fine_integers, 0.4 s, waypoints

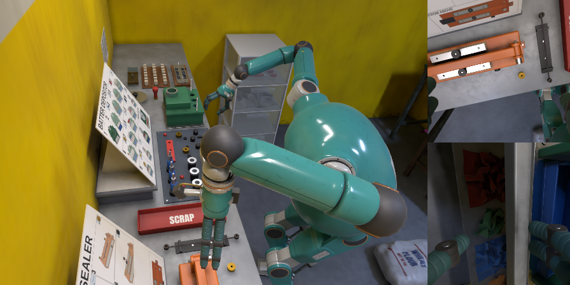R 450 -449 14, 51 15 -85, 81 26 53, 63, tips 0 -40 146, 12 39 147, -12 40 147. L 393 464 301, 0 0 -100, 0 -100 0, 126, tips 0 75 145, 12 -74 147, -12 -74 147. Base. Camera 397 858 862, 2 -78 -63, -99 -8 7
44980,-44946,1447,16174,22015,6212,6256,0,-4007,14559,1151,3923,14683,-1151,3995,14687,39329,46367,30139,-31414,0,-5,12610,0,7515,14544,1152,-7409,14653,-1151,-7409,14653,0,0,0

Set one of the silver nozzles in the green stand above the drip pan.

43104,-37271,8073,15270,23647,4673,4814,0,-3437,14560,1151,3102,14687,-1152,3155,14692,39363,46405,30115,-31412,-1,-6,12610,0,7515,14544,1152,-7409,14653,-1152,-7409,14653,-5,0,0
